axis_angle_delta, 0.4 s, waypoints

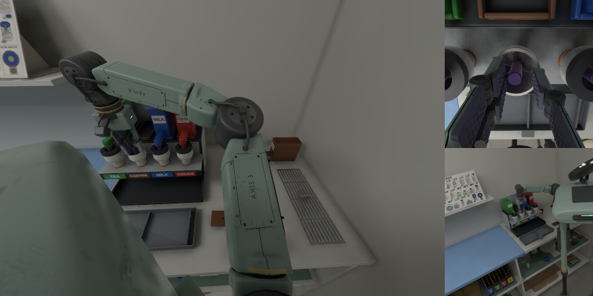R 319 559 232, 10 9 -99, 70 -71 1, 29. Base. Head 42 38. Camera 220 58 545, 59 53 -62, 67 -74 0

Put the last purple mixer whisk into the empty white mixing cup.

position: 0.3 -0.3 3.1; rotation: -0.46 -0.85 -0.25 0.1
base: 0.0 0.0 0.0
